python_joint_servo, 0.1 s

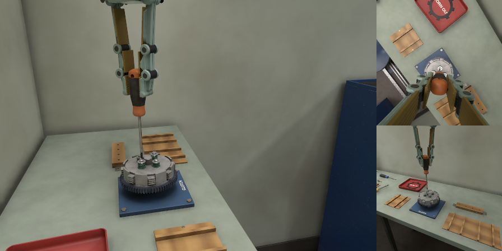R joints -1 32 99 0 49 -87, 798 10 277, 0 0 -100, 100 -5 0, 31. Torso joints 153. Base. Camera 429 524 395, 42 -85 -32, -90 -44 0
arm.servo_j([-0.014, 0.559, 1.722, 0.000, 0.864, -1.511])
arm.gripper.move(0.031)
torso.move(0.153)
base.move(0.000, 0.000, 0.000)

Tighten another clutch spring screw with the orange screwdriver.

arm.servo_j([-0.011, 0.558, 1.727, 0.002, 0.856, -1.817])
arm.gripper.move(0.021)
